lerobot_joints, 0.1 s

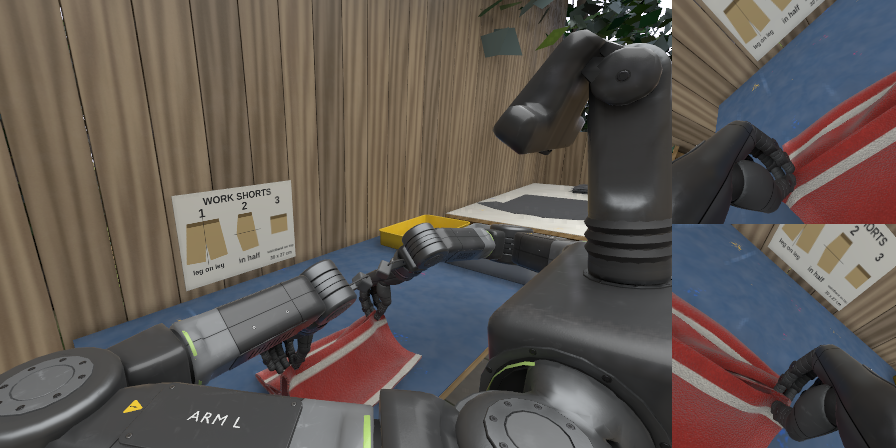R joints 85 43 -74 128 47 -94 78, 469 -125 85, 5 0 -100, 100 0 5, 6, tips 16 39 122, 21 61 126, 4 60 126, -13 53 121, -28 55 109. L joints 100 42 -91 129 51 -87 88, 462 112 85, 5 0 -100, -100 0 -5, 0, tips 17 -43 122, 20 -58 126, 4 -56 125, -13 -50 122, -28 -52 109. Torso joints 198. Base. Camera 15 406 491, 71 -65 -26, -68 -73 -3
{"right_j1.pos": 85.1, "right_j2.pos": 42.9, "right_j3.pos": -74.4, "right_j4.pos": 127.9, "right_j5.pos": 46.6, "right_j6.pos": -94.3, "right_j7.pos": 77.8, "right_grip.pos": 6, "right_thumb_x.pos": 16.4, "right_thumb_y.pos": 39.5, "right_thumb_z.pos": 122.3, "right_index_x.pos": 21.5, "right_index_y.pos": 60.6, "right_index_z.pos": 125.9, "right_middle_x.pos": 4.4, "right_middle_y.pos": 60.2, "right_middle_z.pos": 125.5, "right_ring_x.pos": -12.5, "right_ring_y.pos": 53.1, "right_ring_z.pos": 121.5, "right_little_x.pos": -27.6, "right_little_y.pos": 55.2, "right_little_z.pos": 109.4, "left_j1.pos": 100.2, "left_j2.pos": 41.9, "left_j3.pos": -91.4, "left_j4.pos": 128.5, "left_j5.pos": 51.1, "left_j6.pos": -87.2, "left_j7.pos": 87.8, "left_grip.pos": 0, "left_thumb_x.pos": 16.7, "left_thumb_y.pos": -43.5, "left_thumb_z.pos": 122.0, "left_index_x.pos": 20.4, "left_index_y.pos": -58.3, "left_index_z.pos": 125.9, "left_middle_x.pos": 4.0, "left_middle_y.pos": -56.0, "left_middle_z.pos": 125.2, "left_ring_x.pos": -12.9, "left_ring_y.pos": -50.3, "left_ring_z.pos": 121.6, "left_little_x.pos": -27.6, "left_little_y.pos": -52.4, "left_little_z.pos": 109.1, "t1.pos": 197.8, "forward.pos": 0.0, "left.pos": 0.0, "turn_left.pos": 0.0}

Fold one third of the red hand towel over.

{"right_j1.pos": 87.4, "right_j2.pos": 42.5, "right_j3.pos": -72.8, "right_j4.pos": 127.3, "right_j5.pos": 48.8, "right_j6.pos": -95.6, "right_j7.pos": 76.9, "right_grip.pos": 0, "right_thumb_x.pos": 17.3, "right_thumb_y.pos": 57.7, "right_thumb_z.pos": 114.5, "right_index_x.pos": 20.4, "right_index_y.pos": 45.4, "right_index_z.pos": 120.7, "right_middle_x.pos": 4.1, "right_middle_y.pos": 52.3, "right_middle_z.pos": 122.4, "right_ring_x.pos": -12.6, "right_ring_y.pos": 53.0, "right_ring_z.pos": 121.5, "right_little_x.pos": -27.6, "right_little_y.pos": 55.1, "right_little_z.pos": 109.4, "left_j1.pos": 102.9, "left_j2.pos": 41.9, "left_j3.pos": -90.0, "left_j4.pos": 127.9, "left_j5.pos": 53.6, "left_j6.pos": -87.7, "left_j7.pos": 86.6, "left_grip.pos": 0, "left_thumb_x.pos": 17.9, "left_thumb_y.pos": -61.0, "left_thumb_z.pos": 113.8, "left_index_x.pos": 19.8, "left_index_y.pos": -42.6, "left_index_z.pos": 119.8, "left_middle_x.pos": 4.1, "left_middle_y.pos": -49.4, "left_middle_z.pos": 122.0, "left_ring_x.pos": -12.8, "left_ring_y.pos": -51.0, "left_ring_z.pos": 121.5, "left_little_x.pos": -27.5, "left_little_y.pos": -52.9, "left_little_z.pos": 109.2, "t1.pos": 196.5, "forward.pos": 0.2, "left.pos": 0.0, "turn_left.pos": 0.0}
